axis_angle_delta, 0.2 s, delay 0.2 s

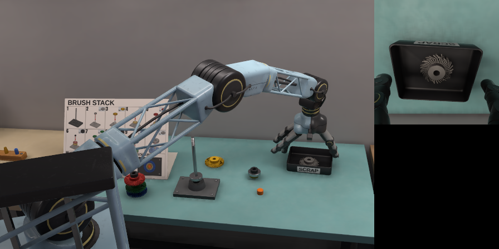R 552 -823 64, 14 -8 -99, 46 89 0, 152, tips 0 -92 176, 30 125 157, 0 90 178, -30 124 157. Camera -808 -191 975, 88 -12 -47, -18 -98 -8

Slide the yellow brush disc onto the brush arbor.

position: 0.3 0.9 0.5; rotation: 0.03 0.01 1.00 1.0; gripper: 14.4; thumb: 0.0 0.8 0.0; index: 0.0 0.0 0.0; middle: 0.0 -0.9 0.0; ring: 0.0 0.1 0.0
